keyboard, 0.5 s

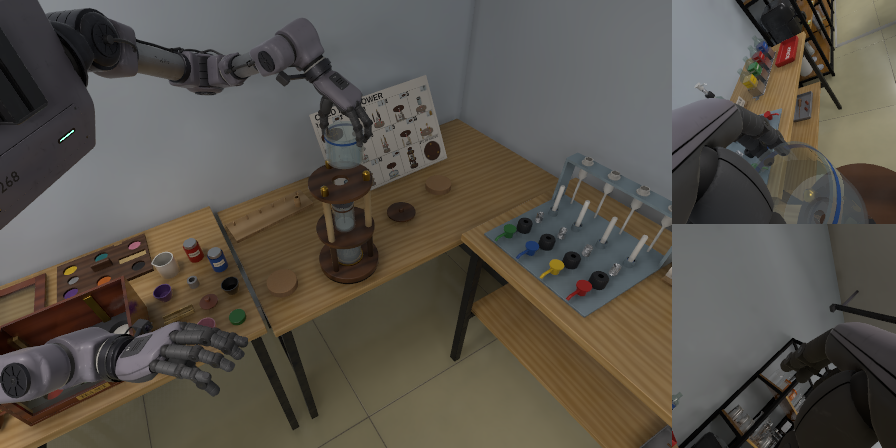R -211 521 266, 83 50 -25, 53 -84 10, 96, tips 15 -12 123, 26 105 124, 5 106 125, -16 106 122, -40 102 103. L -30 486 809, 0 100 0, -85 0 53, 84, tips 15 3 124, 25 -95 125, 5 -97 125, -12 -43 56, -28 -40 51. Base. Camera 925, -7 69 72, 100 10 0

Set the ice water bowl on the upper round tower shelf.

L> x15 B -15 -13 0.0
